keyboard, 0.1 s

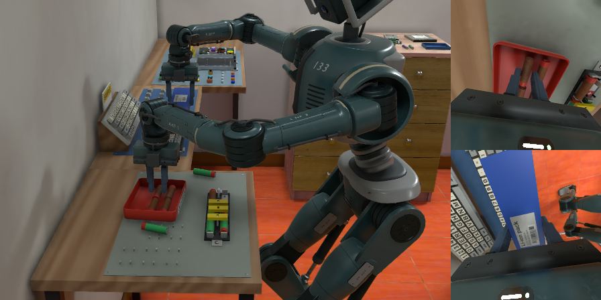R -134 580 1674, 1 100 0, 100 -1 -1, 58. L -167 680 1281, 0 100 -1, 99 0 -11, 22. Base. Camera 711, 0 41 91, 100 -1 0

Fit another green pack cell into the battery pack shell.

R> x10 L> d7 r9 w8 q5
